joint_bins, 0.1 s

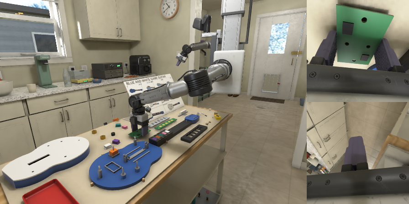R joints -15 121 24 121 96 -57 -42, 481 -366 333, 52 0 -85, -85 0 -52, 0. L joints 82 86 -101 95 88 -71 84, 405 584 35, 0 0 -100, -96 27 0, 67. Torso joints 333. Base. Camera -30 1315 436, 41 -87 -27, -91 -42 -3

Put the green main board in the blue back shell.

128 128 128 128 128 128 128 0 131 129 132 124 130 121 119 157 128 128 128 128
